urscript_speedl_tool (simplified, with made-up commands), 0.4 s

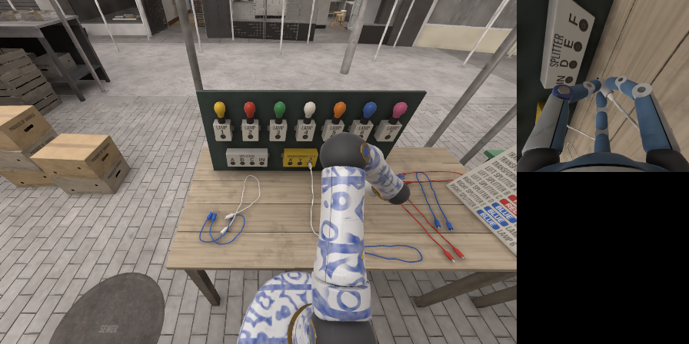R 459 645 569, 14 65 75, -13 76 -64, 12, tips 0 -12 146, 14 5 146, -14 5 146. Base. Head 0 46. Camera 774, 0 72 70, 100 0 0

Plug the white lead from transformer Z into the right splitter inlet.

speedl(in_tool([-0.115, -0.042, 0.097, 0.03, -0.22, -0.18]), a=5)
rq_move(255)
set_thumb([0.000, 0.000, 0.000])
set_index([-0.002, -0.002, 0.000])
set_middle([0.001, -0.003, -0.001])
set_base([0.000, 0.000, 0.000])
set_head([0.00, 0.00])
